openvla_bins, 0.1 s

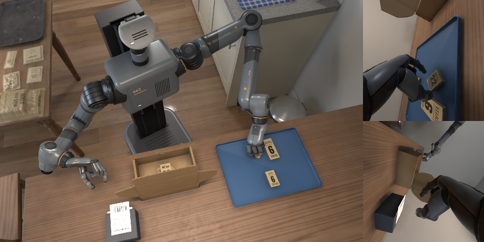R -325 240 1017, 49 87 -9, 87 -49 7, 20, tips 17 22 124, 26 71 125, 6 44 75, -13 40 67. L 343 128 1172, 41 68 61, 52 -72 46, 34, tips 17 -12 123, 27 -80 125, 6 -44 75, -13 -40 66. Base. Camera 1147, -3 -47 -88

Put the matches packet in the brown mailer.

128 128 128 128 128 128 51 128 128 128 128 128 128 128 128 128 128 128 128 128 128 129 128 127 127 89 128 128 128 128 128 128 128 128 128 128 128 128 128 128 128
